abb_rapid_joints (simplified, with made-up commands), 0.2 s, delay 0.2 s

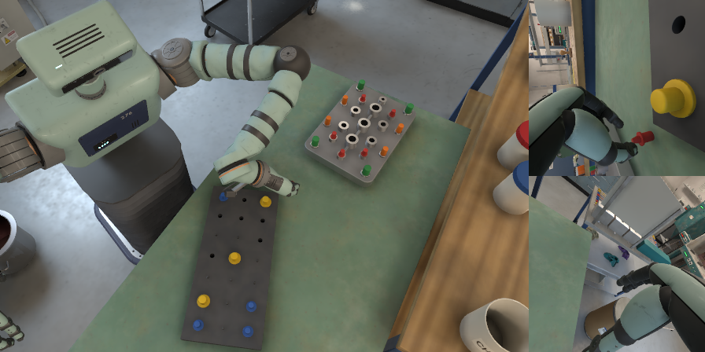R joints 155 95 -93 103 -123 116 -169, 508 -325 334, 0 0 -100, 98 -21 0, 81, tips 13 -10 103, 18 89 104, 3 90 105. L joints 113 63 -93 119 115 -143 135, 535 256 48, -18 62 -76, -96 -27 0, 13, tips 13 -21 105, 13 -58 105, 5 -37 62. Torso joints 101. Base. Camera 845 -125 908, -37 35 -86, 68 74 1
T_ROB_R: MoveAbsJ [155.5,94.9,-93.3,103.3,-123.0,116.5,-169.1], v10, fine, tool0;
T_ROB_R: g_MoveTo 80.6;
T_ROB_R: Set_thumb [12.7,-10.3,103.3];
T_ROB_R: Set_index [17.8,89.0,104.3];
T_ROB_R: Set_middle [3.4,89.6,105.3];
T_ROB_L: MoveAbsJ [113.2,62.9,-93.4,119.0,115.0,-142.6,134.9], v10, fine, tool0;
T_ROB_L: g_MoveTo 13.3;
T_ROB_L: Set_thumb [12.8,-21.1,104.6];
T_ROB_L: Set_index [12.9,-57.6,105.4];
T_ROB_L: Set_middle [5.3,-36.5,62.1];
Set_torso [101.4];
Set_base [0.0,0.0,0.0];

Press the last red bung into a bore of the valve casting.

T_ROB_R: Set_thumb [12.6,-10.3,103.3];
T_ROB_L: MoveAbsJ [110.0,64.8,-93.2,120.6,111.0,-141.2,134.1], v80, fine, tool0;
T_ROB_L: g_MoveTo 8.9;
T_ROB_L: Set_thumb [12.8,-25.1,104.6];
T_ROB_L: Set_index [12.9,-53.6,105.4];
T_ROB_L: Set_middle [5.7,-37.1,62.3];
Set_base [0.1,0.1,0.0];
